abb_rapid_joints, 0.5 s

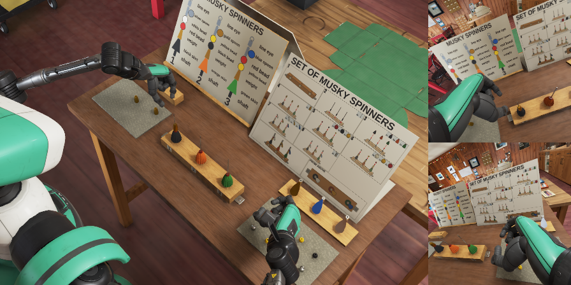R joints 62 88 -77 110 -44 17 -173, 490 -265 154, 12 81 -58, 99 -15 1, 11, tips 18 28 106, 18 65 107, 6 43 74, -10 40 66, -22 39 60. L joints 51 49 -40 114 50 -78 57, 527 156 186, 2 -30 -95, -100 -8 0, 14, tips 15 -26 125, 15 -67 125, 7 -43 74, -10 -40 66, -21 -39 60. Torso joints 311. Base. Camera -10 -590 1181, 42 43 -80, 72 -69 1
T_ROB_R: MoveAbsJ [61.5,88.0,-77.4,110.4,-44.4,17.0,-172.9], vmax, fine, tool0;
T_ROB_R: g_MoveTo 11.1;
T_ROB_R: Set_thumb [17.5,28.1,106.1];
T_ROB_R: Set_index [17.5,65.1,107.5];
T_ROB_R: Set_middle [6.1,43.4,74.4];
T_ROB_R: Set_ring [-10.0,40.2,66.0];
T_ROB_R: Set_little [-21.5,39.1,59.6];
T_ROB_L: MoveAbsJ [50.7,49.5,-40.1,113.7,50.0,-77.6,57.0], vmax, fine, tool0;
T_ROB_L: g_MoveTo 14.0;
T_ROB_L: Set_thumb [15.3,-26.2,124.6];
T_ROB_L: Set_index [15.0,-67.4,125.5];
T_ROB_L: Set_middle [6.7,-43.1,73.6];
T_ROB_L: Set_ring [-10.2,-39.9,66.2];
T_ROB_L: Set_little [-21.2,-38.9,59.6];
Set_torso [311.0];
Set_base [0.0,0.0,0.0];

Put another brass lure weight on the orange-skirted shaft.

T_ROB_R: MoveAbsJ [61.5,88.0,-77.4,110.4,-44.5,17.0,-172.8], vmax, fine, tool0;
T_ROB_R: g_MoveTo 10.9;
T_ROB_R: Set_thumb [17.5,28.0,106.1];
T_ROB_R: Set_index [17.5,64.3,107.5];
T_ROB_R: Set_middle [6.0,43.5,74.6];
T_ROB_R: Set_ring [-10.1,40.5,66.6];
T_ROB_R: Set_little [-20.9,39.1,60.3];
T_ROB_L: MoveAbsJ [40.3,57.8,-36.4,104.7,55.5,-61.9,44.4], vmax, fine, tool0;
T_ROB_L: g_MoveTo 14.3;
T_ROB_L: Set_thumb [15.4,-26.1,124.6];
T_ROB_L: Set_index [15.4,-67.6,125.4];
T_ROB_L: Set_middle [5.8,-43.0,73.6];
T_ROB_L: Set_ring [-10.3,-40.0,66.1];
T_ROB_L: Set_little [-20.8,-38.8,59.7];
Set_base [0.0,0.1,0.0];
